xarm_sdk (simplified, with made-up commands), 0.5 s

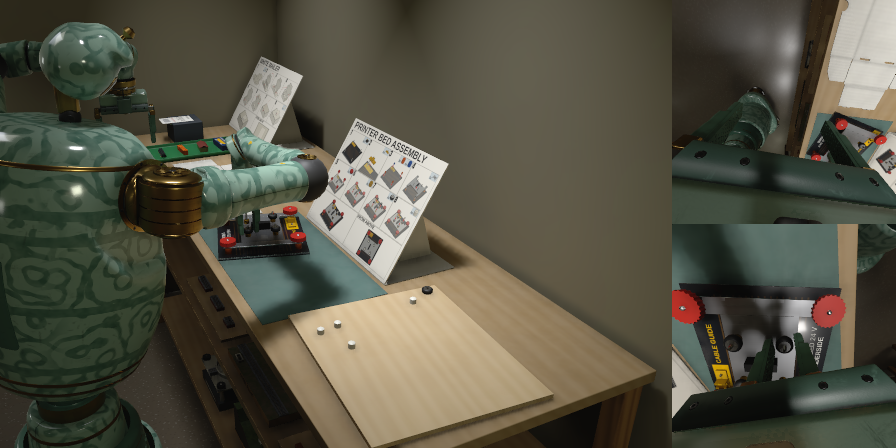R 523 -37 51, 0 0 -100, -84 55 0, 28. L 463 286 239, 0 0 -100, 78 -62 0, 110. Base. Camera -611 -983 720, 78 48 -41, 52 -85 1
right.set_servo_cartesian([523.4, -36.6, 51.0, -179.9, 0.1, -123.3])
right.set_gripper_position(214)
left.set_servo_cartesian([462.8, 286.1, 238.8, -179.9, -0.1, 51.7])
left.set_gripper_position(850)
base.move(0.0, 0.0, 0.0)

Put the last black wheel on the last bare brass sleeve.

right.set_servo_cartesian([523.4, -37.2, 71.3, -180.0, 0.1, -123.1])
right.set_gripper_position(276)
left.set_servo_cartesian([463.0, 285.7, 238.9, -179.9, -0.1, 51.7])
